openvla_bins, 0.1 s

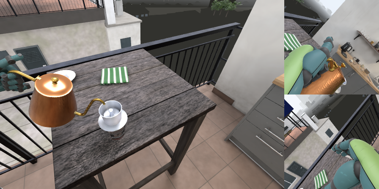R 234 -171 180, -83 -11 55, 51 -55 66, 96, tips 15 -12 123, 21 106 124, 4 106 125, -13 107 122, -28 104 102. L -320 -29 355, 93 31 -17, -35 69 -63, 0, tips 54 -100 78, 24 -47 58, 6 -43 52, -12 -39 47, -29 -43 60. Camera 456, 0 -73 -69

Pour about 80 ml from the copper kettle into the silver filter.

128 128 128 128 128 128 255 128 128 128 128 128 128 128 128 128 128 128 128 128 128 128 129 128 128 129 127 129 0 128 128 128 128 128 128 128 128 128 128 128 128 128 128 128
